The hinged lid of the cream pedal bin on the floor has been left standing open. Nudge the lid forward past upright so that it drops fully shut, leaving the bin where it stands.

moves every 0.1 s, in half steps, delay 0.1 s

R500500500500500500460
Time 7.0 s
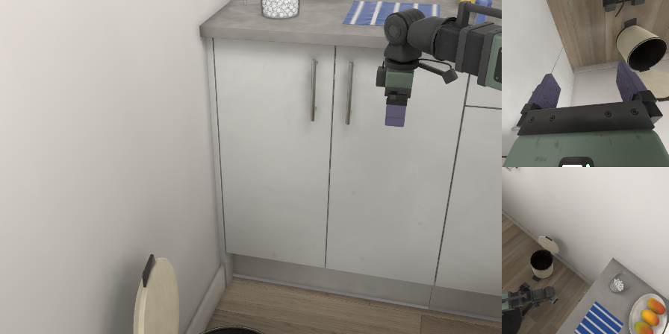C530 R572637538500600500472500404094e587588517

R497500498502498501460
R489500496503492502460
R476500489505482503500
R461500483509472505460
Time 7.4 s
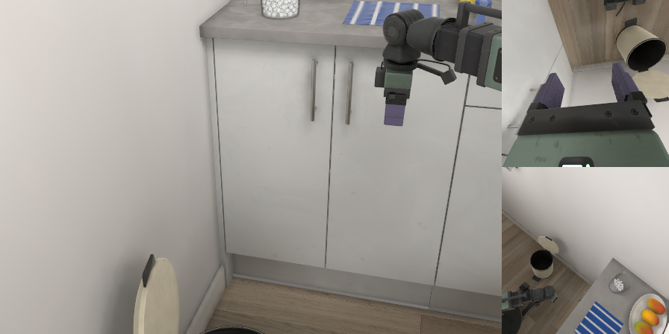C530 R568637536498600503481503402058e585588515

R445498479511462509460
R430498470515452510460
R415494464521444512460
R403492460526436515463
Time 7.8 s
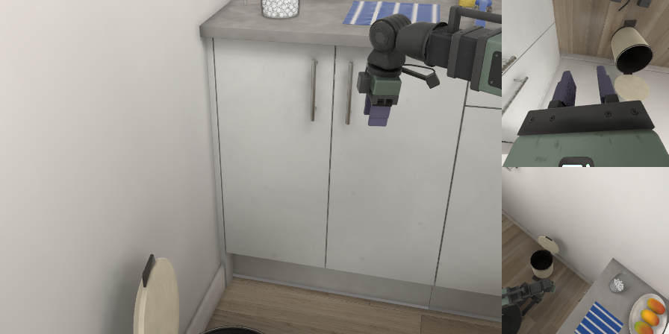C530 R552636529487598514519516403015e577588507

R398488457530432516500
R396482456531432517500
R394478455534434517500
R394474455536436518500
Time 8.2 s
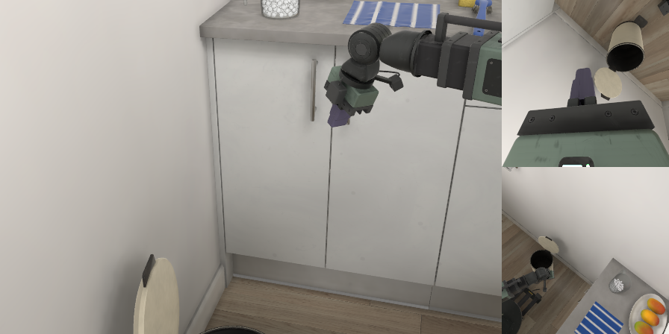C530 R529632520466590526559542431000e567588494

R394470455538438519500
R393468454540440518500
R394464453540442518500
R394462453540446518500
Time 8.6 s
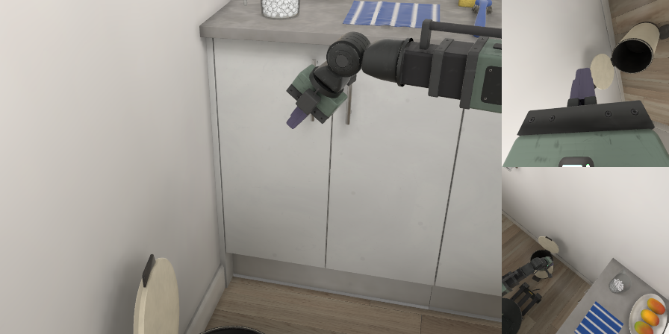C530 R506625509443576531573564477000e557588485

R395464453542448514500
R395466453542450512500
R396470452541452509500
R396474452540456506500
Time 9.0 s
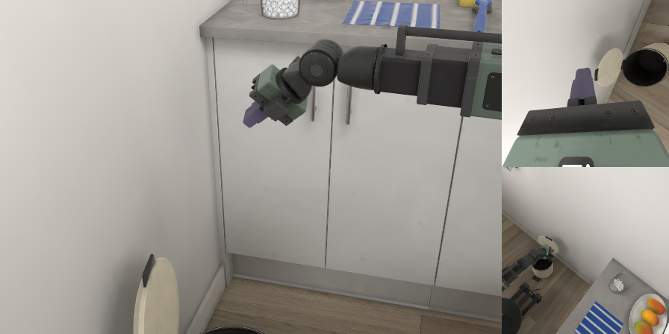C530 R483619499427563528569568525000e544588478

R396480452538458501500
R398486453538458498500
R399492451537460495500
R399496451538462494500
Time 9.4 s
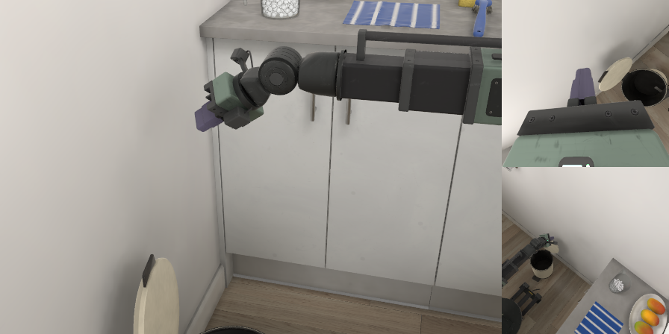C530 R464616490422558523559556558000e526588472

R399498451537462491500
R398498453537462491500
R405498457536464493500
R415500460531468494500
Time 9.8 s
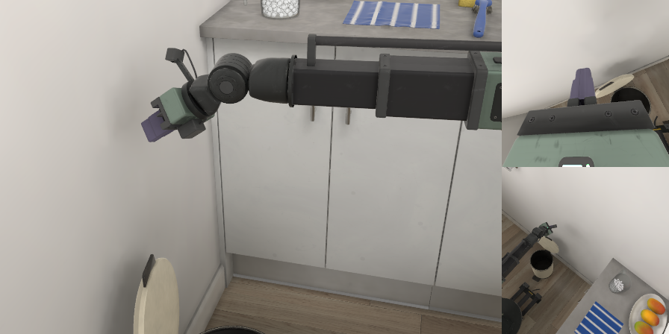C530 R442616479420558517541532585000e506588466

R430500466525474496500
R442500472523480496500
R461500480515486497500
R475500488509492500500
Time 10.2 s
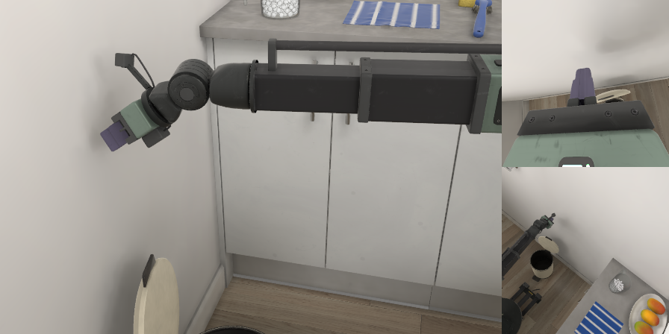C530 R429616472419558514527515595000e493588463

R487498495504496500500
hold
R500500500
hold
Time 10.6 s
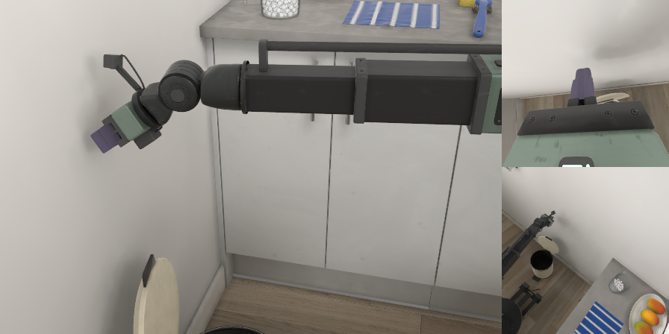C530 R428616472419557514526514595000e492588462

hold
R500504500
R500510500e500510500
R500518500e500520500
R500528500e500528500
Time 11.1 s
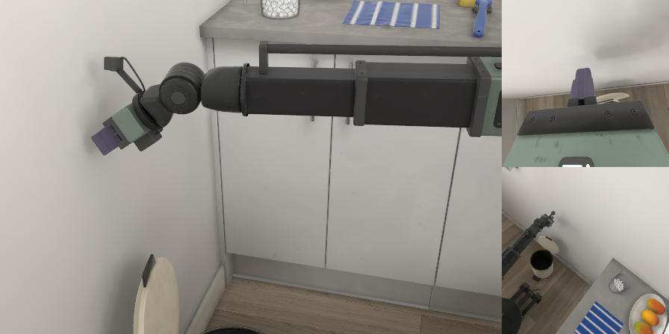C530 R428619472419557514526514595000e492590462

R500538500e500538500
R500546500e500542500
R500552500e497544501
R500556500e497544501
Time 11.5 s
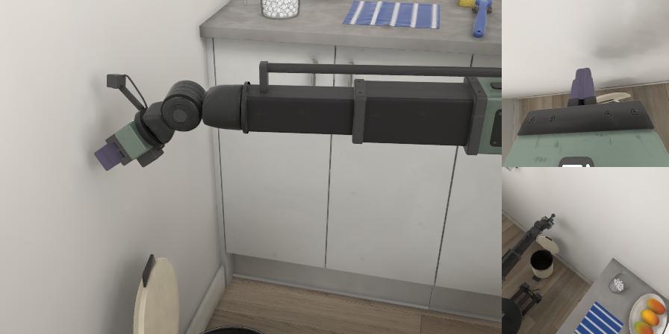C530 R428629472420558514526514595000e492599462

R500554500e497544501
R500552500e499542502
R500550500e500542500
R500550500e500544500
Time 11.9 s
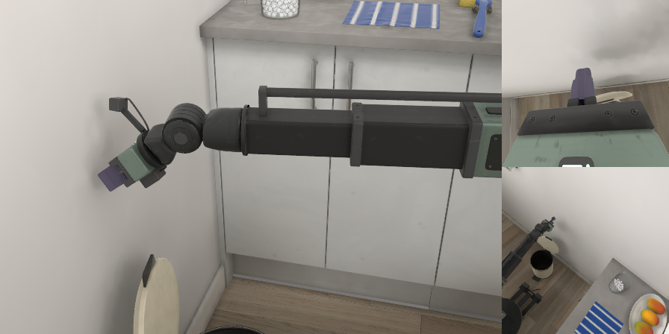C530 R428638472420559513526514595000e491609462

R500548500e500544500
R500552500e500544500
R500552500e497544501
R500552500e500544500
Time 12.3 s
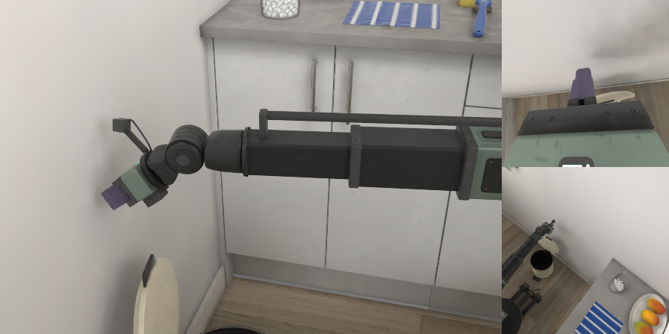C530 R428649472420559513526514595000e491619462

R500550500e500544500
R500550500e500544500
R500550500e500544500
R500550500e500544500
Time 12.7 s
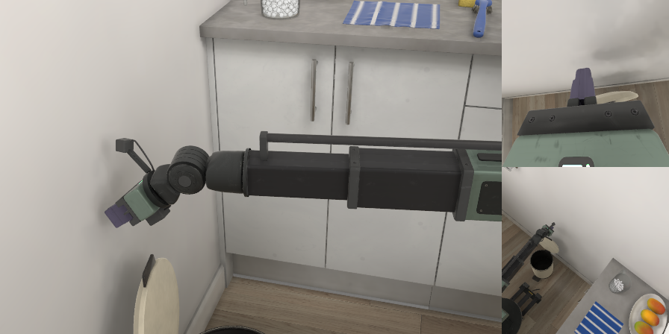C530 R428658472420559513526514595000e491629462

R500552500e500544500
R500550500e500544500
R500550500e500544500
R500550500e500544500
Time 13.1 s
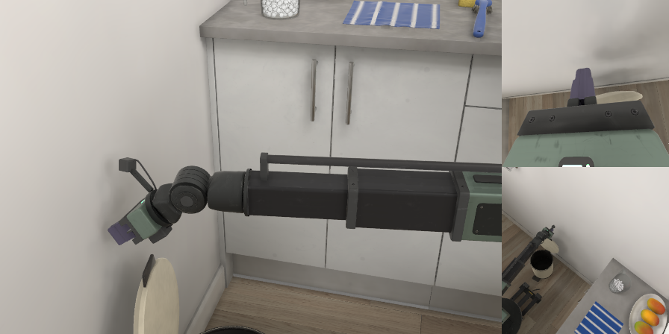C530 R428668472420559513526514595000e491639462

R500550500e500544500
R500548500e500544500
R500542500e503544499
R500532500e504536500
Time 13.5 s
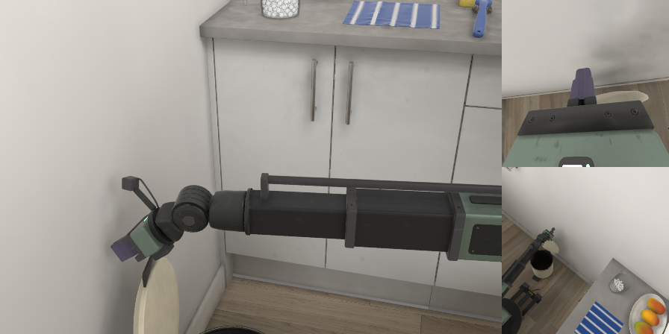C530 R428678472419558514526514595000e492649462

R501520498e503522499
R501508498e500510500
R500502500
hold
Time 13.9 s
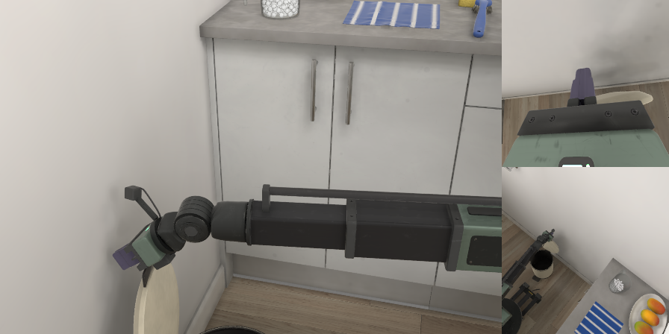C530 R428680472419557514526514595000e492652462

hold
R504504500499500497500
R510508499500500496500
R517514498499500490500
R524518497498500487500
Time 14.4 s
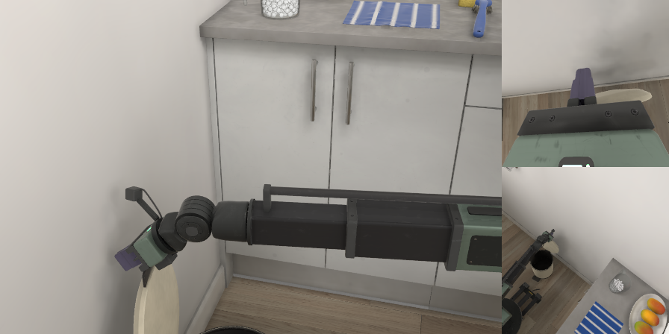C530 R431682472423562513527513595000e493652462

R536512497
R546508496500500496500
R557502493
R566504493499500497500
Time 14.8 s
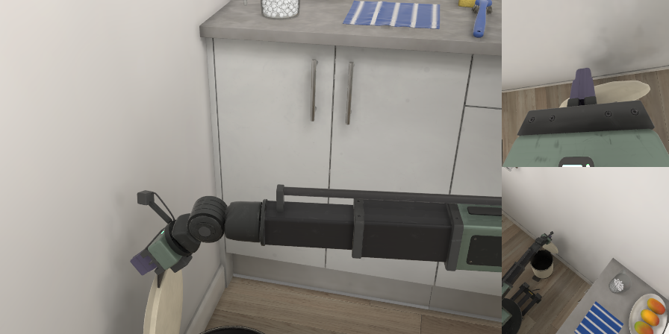C530 R442683470425564513527513595000e501652461

R568512492498500492500
R570518493498502487500
R570518493498502487500
R570514493498500487500
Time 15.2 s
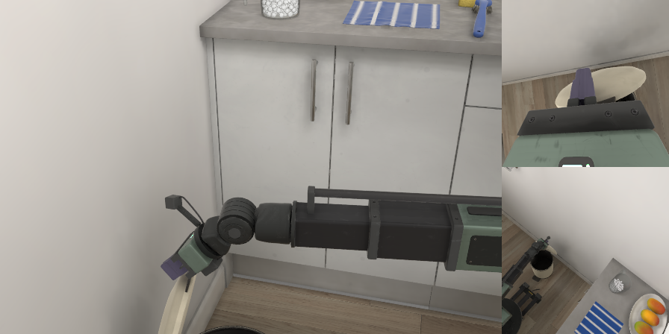C530 R455686469430570513529512595000e514652459

R570508493
R570502493501500498540
R570498493501502503540
R567494494502500505540
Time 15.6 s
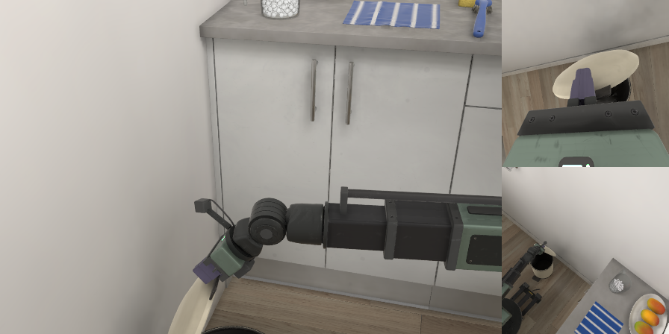C530 R471687468431571513530511595000e529652458

R563490494502500508540
R556488494500500512540
R551488494500500512540
R546488496501500510540
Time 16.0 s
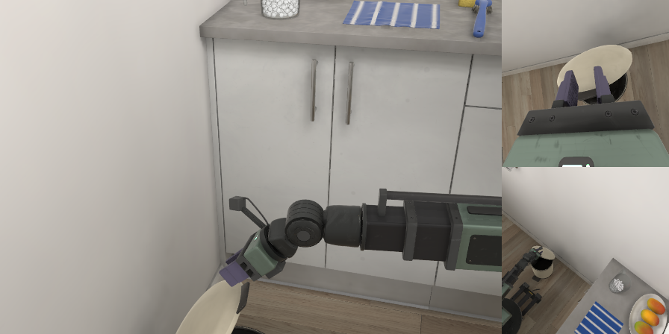C530 R485684466425565514528513595051e545652456

R539488496501500507540
R531490497502500505536
R527492497502500505500
R523496496500500504500
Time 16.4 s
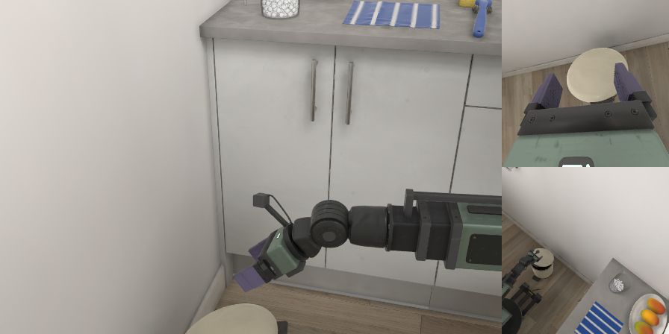C530 R491682465423562514528513595094e554652455

R514498499
R507498499501500503500
R504498500
hold
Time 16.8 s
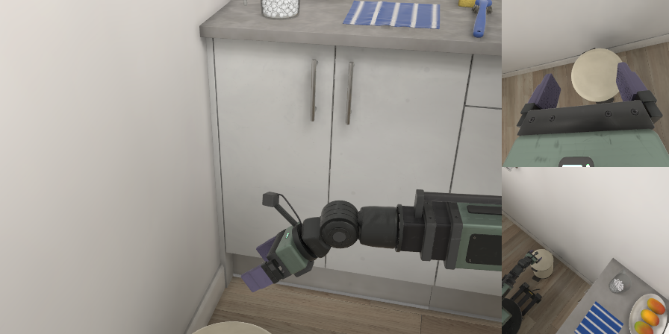C530 R494682465422561514528513595094e557652455

hold
hold
hold
hold
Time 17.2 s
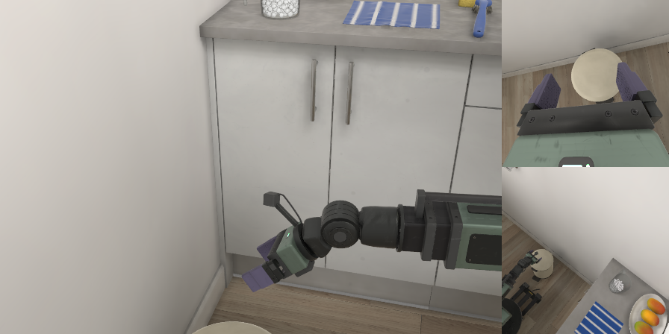C530 R494682465422561514528513595094e557652455

hold
hold
hold
hold
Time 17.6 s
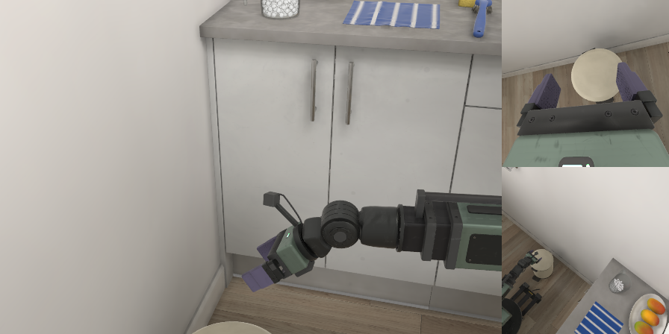C530 R494682465422561514528513595094e557652455

done
